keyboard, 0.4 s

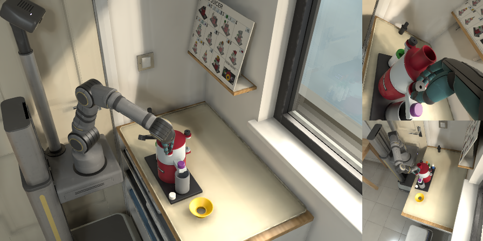R -55 942 1013, 0 100 0, 26 0 97, 21, tips 12 21 105, 18 54 105, 4 56 106. Base. Camera 1177, 0 62 78, 100 0 0

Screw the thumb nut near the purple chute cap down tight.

> f1 w1 e50 x17 thumb 1 7 -1 index -1 -5 -1 middle 0 -2 0
